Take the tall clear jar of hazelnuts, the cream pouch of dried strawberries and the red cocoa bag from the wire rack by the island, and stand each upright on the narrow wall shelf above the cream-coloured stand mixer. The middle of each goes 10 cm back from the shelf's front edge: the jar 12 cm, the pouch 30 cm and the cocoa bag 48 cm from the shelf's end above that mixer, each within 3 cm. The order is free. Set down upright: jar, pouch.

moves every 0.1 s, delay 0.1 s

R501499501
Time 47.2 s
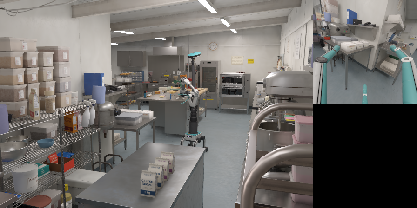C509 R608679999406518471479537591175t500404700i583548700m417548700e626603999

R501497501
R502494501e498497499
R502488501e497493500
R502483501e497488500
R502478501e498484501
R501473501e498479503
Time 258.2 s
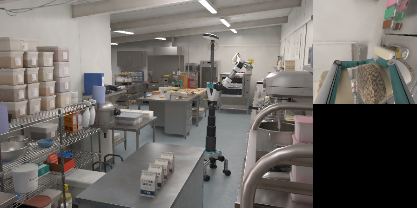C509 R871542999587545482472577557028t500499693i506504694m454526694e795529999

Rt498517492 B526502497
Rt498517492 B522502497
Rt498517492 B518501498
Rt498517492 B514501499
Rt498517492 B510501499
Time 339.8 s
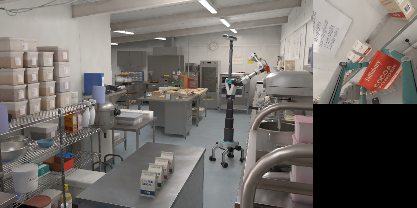C509 R972532999594534501466594499097t500512691i561529700m425538700e918547999

Rt500507496i456483496m547479502
Rt500506497
Ri456484497m546480503
Ri456485497
hold
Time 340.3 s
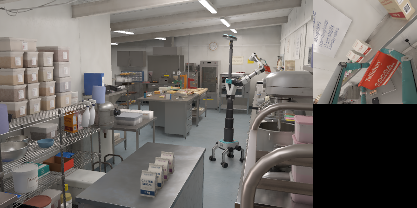C509 R972532999594535501465594499096t500511691i561529700m425538700e918547999

hold
R504498497500501500500t500507497i456486497m546481503e498500492
R512498491500502501500e495497488
R524498484501504503500e492494483
R533498478501505504500i456486497e494497483
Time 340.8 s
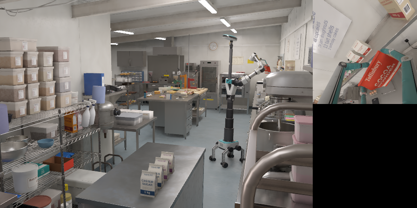C509 R975532999594535499465594499096t500511692i561529700m425538700e916546999

R540499473501506504500i456487497m546482503e498502486
R545499470501507505500t500506497
R547499469501508505500i455487497
R548498469501508505500
R548499469501508505500
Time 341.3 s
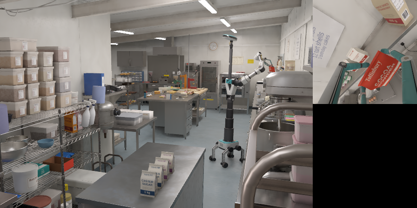C509 R997533999589543489457590505096t500511692i561529700m425538700e916547999

R548498469501507504500i455488497m546483503
R547498469501507504500
R547498469501508504500
R547498470501508505500t500505498
R547498470501508505500
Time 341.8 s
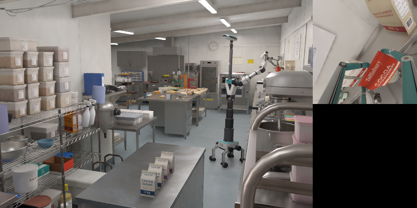C509 R999534999585550481451587512096t500512692i561529700m425538700e918548999

R547498470501507504500
R545498470501507504500
R541500474501506503500t500504498m547484503
R535504479500505502500i454489496m547484502
R528509486
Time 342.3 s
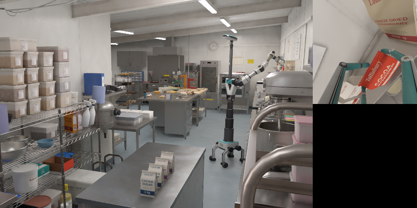C509 R999536999577557473446582519096t500512692i561529700m425538700e918545999

R522513490t500503498
R515514493
R509513495500500500500t500503499
R502512497
R497510500t500502499
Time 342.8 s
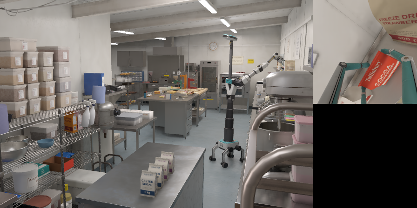C509 R999542999577557472446582519096t500511692i561529700m425538700e919547999

R494506501
Ri453489496
R495500501t500503499m548486502
hold
hold
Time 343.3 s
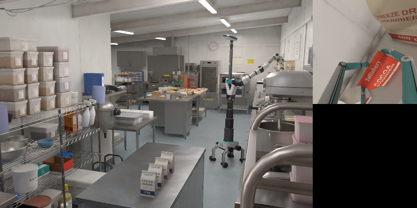C509 R999544999577557472446582519095t500510693i561529700m425536700e920549999

R496500501t500502499i477493500m523492503
Rt500500499i500500501m500499500
Rt500499500i501501500m499501500
R496499501t500499500i501501500m499502500
Rt500498500i501501500m499502501
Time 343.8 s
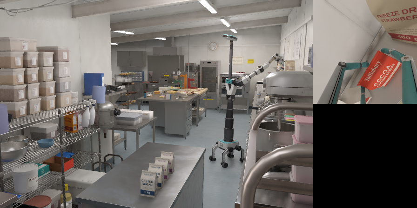C509 R999544999577557472446582519097t500508693i563530700m422537700e921549999

Rt500497500i501502500m499502501
Rt500481503i506507500m495506500
Rt500468505i510510499m495508499
Rt500461505i513511499m497507499
Rt500462503i514511500
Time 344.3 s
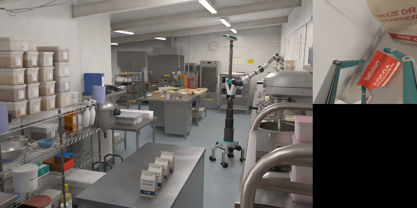C509 R999544999577557472446582519125t500473699i574541700m417546700e920549999

Rt500464501i509507500m500502500
Rt500466500
Rt500468500m500501500
Rt500474500
Rt500482500
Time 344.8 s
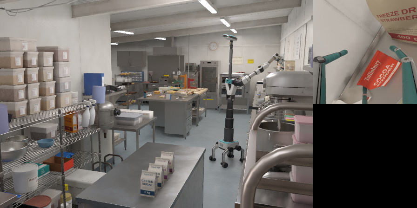C509 R999544999577557472446582519172t500415700i583548700m417548700e921549999

hold
hold
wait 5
R495498501
hold
hold
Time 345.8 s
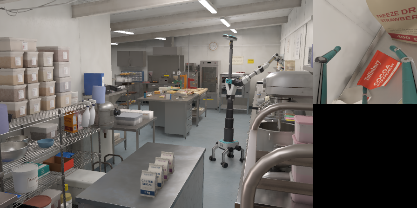C509 R999544999577557472446582519175t500406700i583548700m417548700e921549999

R496499500
hold
hold
R491495502
R484489505
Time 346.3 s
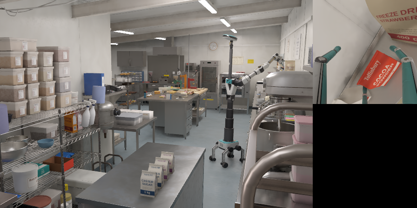C509 R999544999577557472446582519175t500406700i583548700m417548700e921549999

R477483507
R472480509
R470478510
R468478511i499500500
R465477512i498499500
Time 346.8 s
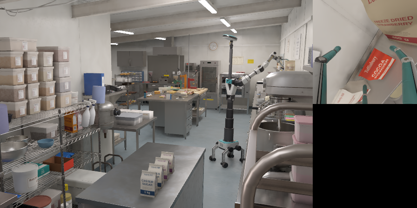C509 R999536999577557472446582519175t500406700i583548700m417548700e918546999

R460475514
R455474516
R452473517
R452473517
R453473517
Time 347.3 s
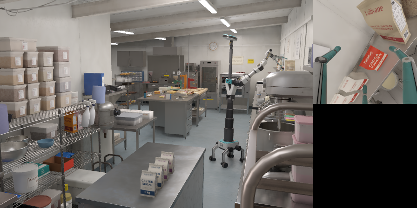C509 R999526999577557472446582519175t500407700i581547700m417548700e914541999

R458476515
R464479513
R472484510
R480488507
R487493505
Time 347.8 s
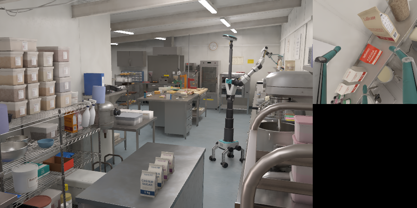C509 R999517999577557472446582519175t500406700i581547700m417548700e909536999

Rm501499500
Rm502499500
R498499500
hold
hold
hold
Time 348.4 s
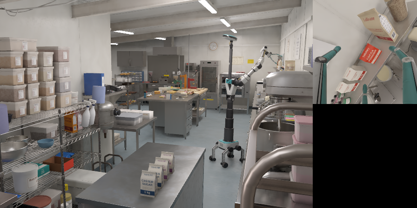C509 R999517999577557472446582519175t500406700i581547700m419547700e909535999

R498498501
R499498501
hold
hold
hold
hold
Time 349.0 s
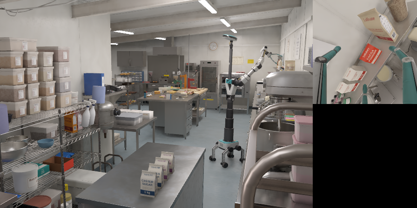C509 R999517999577557472446582519175t500406700i581547700m419547700e909535999

hold
hold
hold
hold
hold
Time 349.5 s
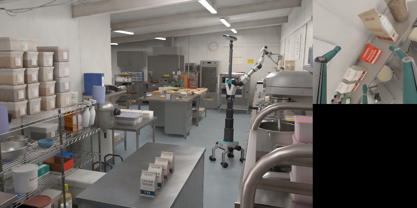C509 R999517999577557472446582519175t500406700i581547700m419547700e909535999

done
